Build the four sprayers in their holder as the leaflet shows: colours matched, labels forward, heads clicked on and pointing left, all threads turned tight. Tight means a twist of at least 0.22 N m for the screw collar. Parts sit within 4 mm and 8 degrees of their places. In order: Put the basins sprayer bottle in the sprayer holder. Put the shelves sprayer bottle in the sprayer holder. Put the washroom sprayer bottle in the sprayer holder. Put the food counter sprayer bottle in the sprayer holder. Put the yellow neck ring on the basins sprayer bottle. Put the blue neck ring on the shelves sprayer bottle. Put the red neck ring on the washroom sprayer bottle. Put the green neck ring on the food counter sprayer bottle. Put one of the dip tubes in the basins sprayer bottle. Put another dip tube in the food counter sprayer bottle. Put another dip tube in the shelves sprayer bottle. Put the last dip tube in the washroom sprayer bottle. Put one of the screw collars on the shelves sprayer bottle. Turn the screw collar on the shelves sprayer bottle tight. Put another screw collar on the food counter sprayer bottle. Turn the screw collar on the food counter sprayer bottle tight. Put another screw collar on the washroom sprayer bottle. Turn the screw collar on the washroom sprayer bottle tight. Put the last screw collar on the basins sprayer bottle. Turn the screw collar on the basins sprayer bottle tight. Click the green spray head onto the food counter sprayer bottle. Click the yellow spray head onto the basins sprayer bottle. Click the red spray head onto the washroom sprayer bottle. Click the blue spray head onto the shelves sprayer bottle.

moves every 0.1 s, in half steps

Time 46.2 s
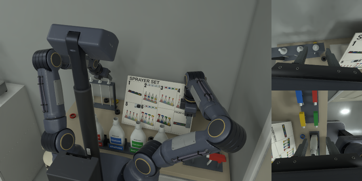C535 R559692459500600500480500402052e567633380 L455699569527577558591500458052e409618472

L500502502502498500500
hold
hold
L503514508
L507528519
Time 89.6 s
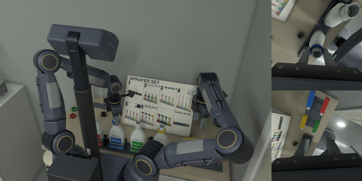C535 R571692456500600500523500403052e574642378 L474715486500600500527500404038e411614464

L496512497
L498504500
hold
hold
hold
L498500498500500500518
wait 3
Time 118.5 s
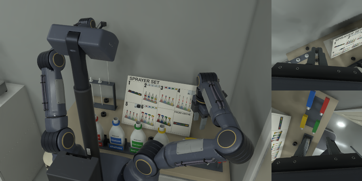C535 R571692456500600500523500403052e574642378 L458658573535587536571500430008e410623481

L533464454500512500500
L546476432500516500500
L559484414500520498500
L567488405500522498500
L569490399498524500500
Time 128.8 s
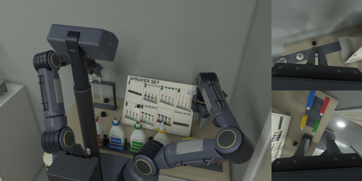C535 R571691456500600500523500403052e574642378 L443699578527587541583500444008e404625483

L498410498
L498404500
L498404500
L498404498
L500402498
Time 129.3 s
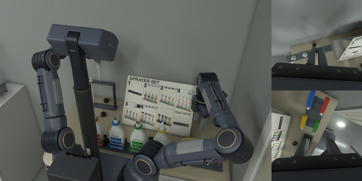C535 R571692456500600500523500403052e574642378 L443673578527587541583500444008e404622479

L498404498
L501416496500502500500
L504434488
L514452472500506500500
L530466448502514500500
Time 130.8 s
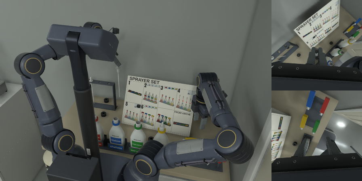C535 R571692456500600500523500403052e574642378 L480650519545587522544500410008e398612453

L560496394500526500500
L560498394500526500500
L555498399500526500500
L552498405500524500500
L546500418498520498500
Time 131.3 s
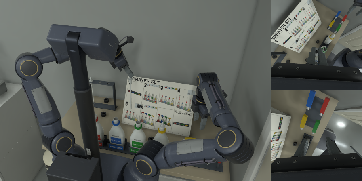C535 R571692456500600500523500403052e574642378 L496649492548587512522501402008e399612451

L541504427498518498500
L531508438500516500500
L523514451500512500500
L515518466500508500500
L507520483500504500500
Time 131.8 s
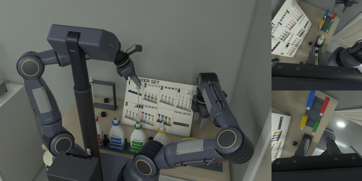C535 R571692456500600500523500403052e574642378 L504653479549587506511501401008e401611451

L501516492
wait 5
L496500499
hold
L496498499
L496498499
hold
hold
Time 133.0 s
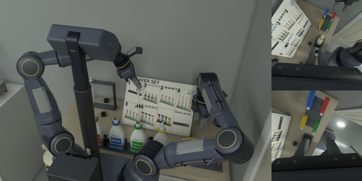C535 R571692456500600500523500403052e574642378 L504655479549587506510501401008e401611451

L496508499
L496518499
L498526500
L498534500
L496548499
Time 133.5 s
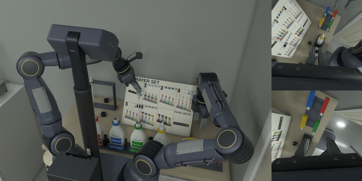C535 R571692456500600500523500403052e574642378 L504662479549587506510501401008e401611451

L496562499
L496576499
L496584499
L496584497
L498584498
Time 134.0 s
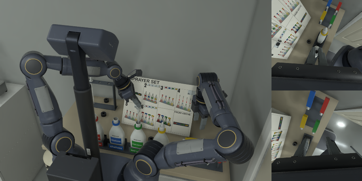C535 R571692456500600500523500403052e574642378 L504684479549587506510501401008e403611453

L498576498
L496568499
L496558499
L496546497
L496536497
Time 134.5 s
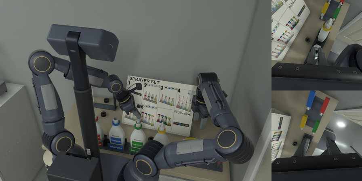C535 R571692456500600500523500403052e574642378 L504701479549587506510501401008e408612458

L496526499
L496520499
L498514498
L498506498
hold
hold
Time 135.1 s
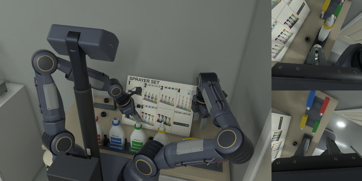C535 R571692456500600500523500403052e574642378 L504705479549587506510501401008e410613460

L496500499500502500522
hold
hold
hold
L498498498
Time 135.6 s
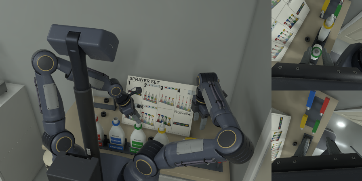C535 R571692456500600500523500403052e574642378 L504705479549587505510501400030e410613460

hold
L498496498
L498484500
L496468499500498498500
L491458505
L486456514500496500500
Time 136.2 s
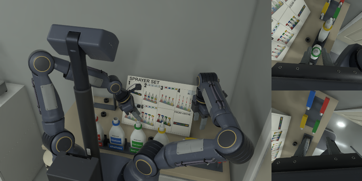C535 R571692456500600500523500403052e574642378 L504699480550587506510501401030e407612458

L471464534500492500500
L456476554500486500500
L439486574500480500500
L429494585500478500500
L424496590500476500500
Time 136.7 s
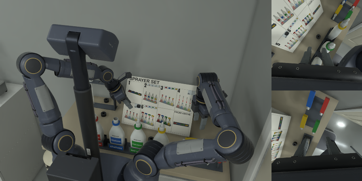C535 R571692456500600500523500403052e574642378 L490693496548587513525500403030e399612454

L426498590500476500500
L424498592500476500500
L422498592500476500500
L424498592500476500500
L424500592502476500500
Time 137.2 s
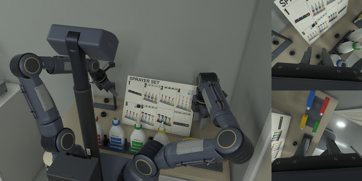C535 R571692456500600500523500403052e574642378 L470693522545587523546499411030e395613454

L424502588502476500500
L422500592500476500500
L426502590500476500500
L423504594502476500500
L424504590502476500500
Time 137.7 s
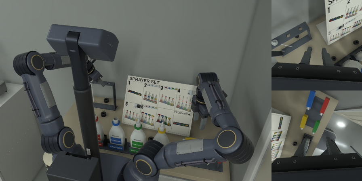C535 R571692456500600500523500403052e574642378 L449694547538586532565500424030e395616462

L426502588500476500500
L426502592500476500500
L428506588502476500500e513520548
L438512580502480500500
L452516568502484500500
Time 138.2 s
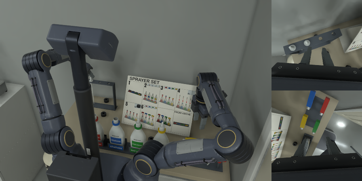C535 R571691456500600500523500403052e574642378 L430696571531587539579500439030e397621475

L471520546500488500500
L490518529
L498510512502498500500
L500502502
hold
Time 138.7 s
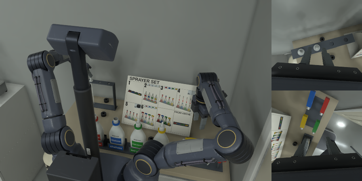C535 R571691456500600500523500403052e574642378 L426700579528587541583500444030e398625481

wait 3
L500498498
hold
L500498498
hold
hold
L503514505
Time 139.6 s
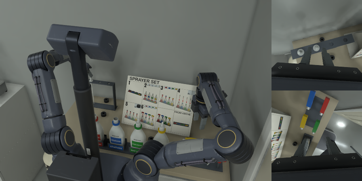C535 R571691456500600500523500403052e574642378 L427700579528586542583500444030e398625480

L508528511
L508532513
L506526511
L503514507
L502504500
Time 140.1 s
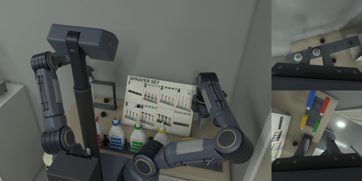C535 R571691456500600500523500403052e574642378 L429706582528586542583500444030e400628485

hold
hold
L498498500500500500470
hold
L498500498
hold
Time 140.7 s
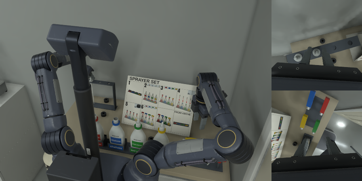C535 R571692456500600500523500403052e574642378 L429707582528587541583500444030e400628485

hold
hold
hold
hold
L498496498
L498482498
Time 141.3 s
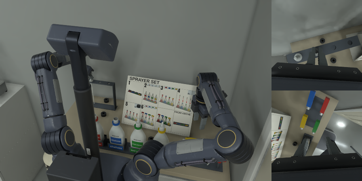C535 R571692456500600500523500403052e574642378 L429706582528587541583500444008e400628485

L498462498
L498438498
L498416500
L500404500
L500400498
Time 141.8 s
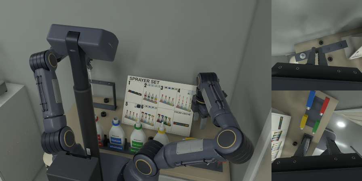C535 R571691456500600500523500403052e574642378 L429686582528587541583500444008e401625481

L498402498
L498400498
L498406500
L500406498
L503426490
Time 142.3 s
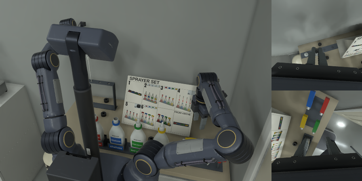C535 R571692456500600500523500403052e574642378 L429660582528587541583500444008e403624481

L509446477500502500500
L521460453500504500500
L533472428500508500500
L542480405500510500500
L548488392500512500500
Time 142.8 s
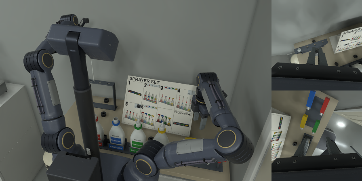C535 R571692456500600500523500403052e574642378 L438652564531586540579500439008e401617469

L551492388500512500500
L551492390498512500500
L551492388498512500500
L551492390498512500500
L551494388498512500500
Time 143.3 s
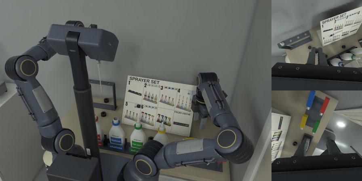C535 R571692456500600500523500403052e574642378 L453650534535587536572500430008e393612448

L548496392498512500500
L551496388500512500500
L551496388500512500500
L546498396498512500500
L545500401498512500500
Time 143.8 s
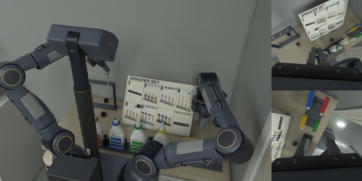C535 R571691456500600500523500403052e574642378 L467649505538587532564500423008e385614437

L539502415498510500500
L533504424500508500500
L525510441500506500500
L519516454
L510518473498502500500
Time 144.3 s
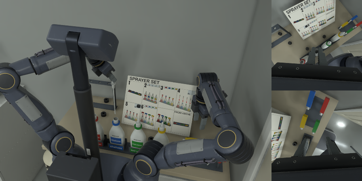C535 R571691456500600500523500403052e574642378 L475652488540587530559500419008e383615435

L504518486
L501512496500502500500
L498504498
hold
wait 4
L496498501
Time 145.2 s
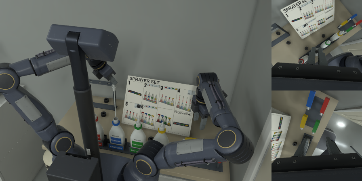C535 R571691456500600500523500403052e574642378 L475655487540587529558500419008e383615435

hold
L498500500
hold
hold
L498508500
L498518500
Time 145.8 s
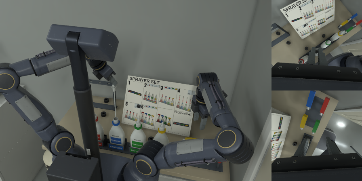C535 R571691456500600500523500403052e574642378 L475656488540587529558500419008e383615435

L496528499
L496536499
L498548500
L498562500
L496576499
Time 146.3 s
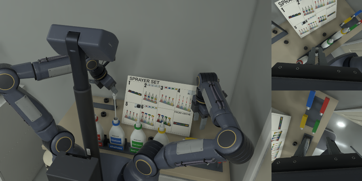C535 R571691456500600500523500403052e574642378 L475669488540587529558500419008e382615434

L496586497
L498588498
L498584498
L498576500
L496570499
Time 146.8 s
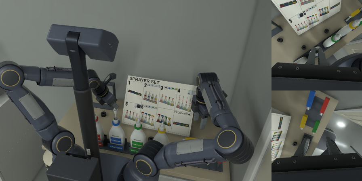C535 R571691456500600500523500403052e574642378 L475692488540587529558500419008e385614438

L496558497
L498546498
L498536500
L498528500
L496520497
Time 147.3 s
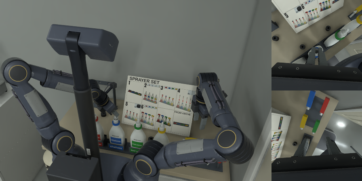C535 R571692456500600500523500403052e574642378 L475704488540587529558500419008e390613443

L498512498
L498506500
hold
hold
L498500498500500500522
hold
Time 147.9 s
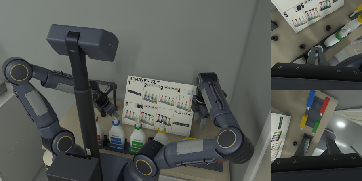C535 R571692456500600500523500403052e574642378 L475705487540587529558500419008e391612443

hold
hold
hold
hold
L498496500
L498484500
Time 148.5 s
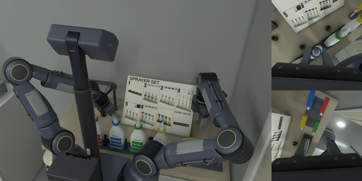C535 R571692456500600500523500403052e574642378 L475705487540587529558500419030e391612443

L496468499
L493458505
L487454516500498498500
L472466536500494500500
L459478557500490500500
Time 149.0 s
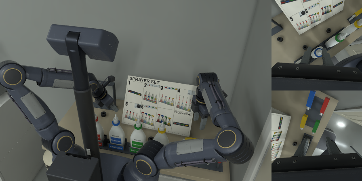C535 R571691455500600500523500403052e574642378 L472695492540587530560500420030e386614438

L446486579500486500500
L436494592500484500500
L431498595500484500500
L431498597502484500500
L431498595502484500500
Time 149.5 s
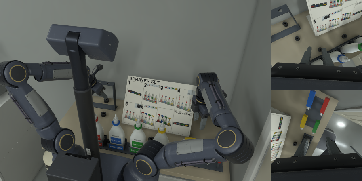C535 R571691456500600500523500403052e574642378 L455693516536587535570500429030e388613440

L431498597500484500500
L431498597500484500500
L431500597502482500500
L431502595502482500500
L433502597502484500500
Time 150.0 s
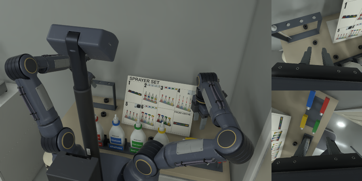C535 R571691456500600500523500403052e574642378 L436693543530587540581500441030e393613452

L435502596502484500500
L431504597502484500500
L431504597500484500500
L433506595500484500500
L445512583502486500500e517528565
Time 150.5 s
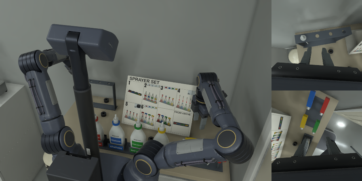C535 R571692456500600500523500403052e574642378 L418695569524587543588499453030e396619470

L457516572502488500500
L477518549502492500500
L490518529
L498510512
hold
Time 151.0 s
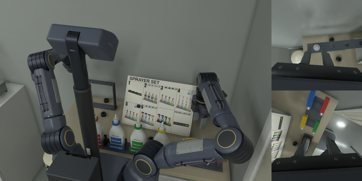C535 R571691456500600500523500403052e574642378 L412699582521587545591500459030e398625481

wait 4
L500498498
hold
hold
hold
L501514504
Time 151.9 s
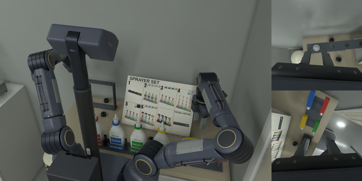C535 R571691456500600500523500403052e574642378 L412699582521587546591500459030e399625481

L506528513500498500500
L508532515
L506528513
L501516506
hold
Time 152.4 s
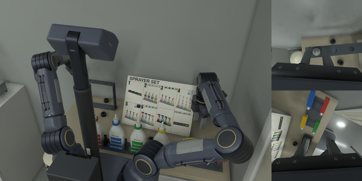C535 R571691456500600500523500403052e574642378 L414707586520587546591500459030e400628486

hold
L500498498
L500498498500500500470
hold
hold
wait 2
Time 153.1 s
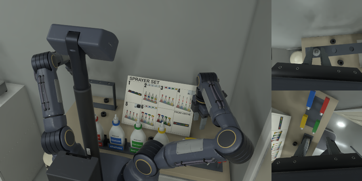C535 R571691456500600500523500403052e574642378 L414706586520587546591500459013e400628486

hold
hold
hold
L498496498
L498482498
L498462500
